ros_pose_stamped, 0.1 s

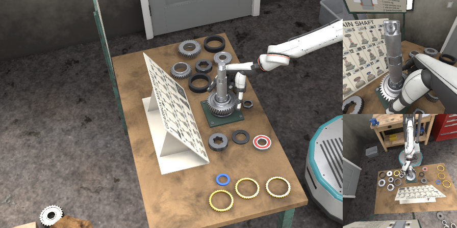R 766 -44 81, 46 32 -83, 57 -82 0, 95, tips 21 -13 176, 22 144 178, 9 62 106, -14 57 94, -31 56 84. Camera 1065 1255 1510, -4 -66 -75, -98 15 -9
pose: {position: {x: 0.7664, y: -0.0440, z: 0.0809}, orientation: {x: -0.912, y: -0.284, z: -0.282, w: 0.088}}
gripper: {position: 0.0945}
thumb: {thumb_x: 0.0212, thumb_y: -0.0131, thumb_z: 0.1760}
index: {index_x: 0.0217, index_y: 0.1437, index_z: 0.1778}
middle: {middle_x: 0.0090, middle_y: 0.0618, middle_z: 0.1057}
ring: {ring_x: -0.0143, ring_y: 0.0570, ring_z: 0.0936}
little: {little_x: -0.0306, little_y: 0.0558, little_z: 0.0843}

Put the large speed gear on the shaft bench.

pose: {position: {x: 0.7706, y: -0.0410, z: 0.0772}, orientation: {x: -0.911, y: -0.284, z: -0.285, w: 0.089}}
gripper: {position: 0.0946}
thumb: {thumb_x: 0.0218, thumb_y: -0.0133, thumb_z: 0.1762}
index: {index_x: 0.0217, index_y: 0.1454, index_z: 0.1770}
middle: {middle_x: 0.0090, middle_y: 0.0619, middle_z: 0.1058}
ring: {ring_x: -0.0144, ring_y: 0.0570, ring_z: 0.0935}
little: {little_x: -0.0298, little_y: 0.0558, little_z: 0.0841}
